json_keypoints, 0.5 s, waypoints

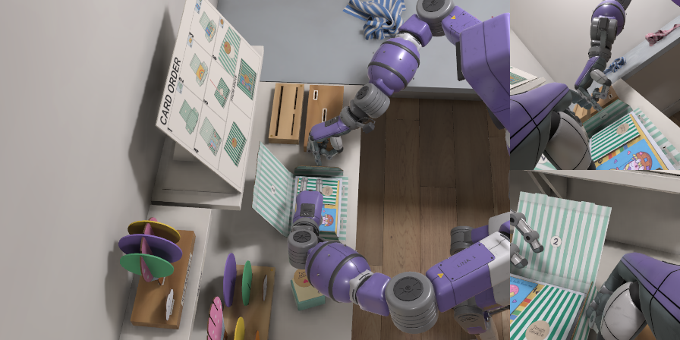R 552 -117 48, 12 44 -89, 99 -5 12, 0, tips 21 44 81, 17 48 125, 6 44 74, -10 40 66. L 553 39 74, 0 -44 -90, 0 90 -44, 84, tips 15 21 118, 21 -114 119, 5 -41 64, -13 -116 116. Base. Camera 475 878 1596, 14 -52 -84, -99 -11 -9
{"right": {"points": [537.0, -169.7, 154.7, 542.0, -116.5, 46.8, 561.8, -117.4, 49.1], "thumb": [20.7, 43.6, 80.7], "index": [17.1, 48.1, 124.6], "middle": [5.8, 43.8, 74.4], "ring": [-10.1, 40.3, 66.3]}, "left": {"points": [552.9, 91.7, 181.8, 553.3, 86.0, 51.2, 553.7, -7.3, 96.4], "thumb": [14.9, 21.2, 117.6], "index": [21.1, -114.5, 119.2], "middle": [5.3, -40.6, 64.0], "ring": [-12.6, -116.1, 116.4]}, "base": [0.0, 0.0, 0.000]}

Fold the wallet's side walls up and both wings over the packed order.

{"right": {"points": [547.6, -145.6, 143.5, 541.7, -89.9, 37.0, 561.7, -90.0, 37.7], "thumb": [21.2, 44.2, 80.7], "index": [17.1, 47.2, 124.6], "middle": [5.8, 43.8, 74.3], "ring": [-10.1, 40.3, 66.2]}, "left": {"points": [552.9, 56.1, 169.1, 553.3, 56.4, 38.5, 553.7, -38.4, 78.9], "thumb": [15.0, 20.8, 118.3], "index": [21.1, -114.0, 119.1], "middle": [5.3, -40.2, 64.4], "ring": [-12.7, -116.1, 116.2]}}
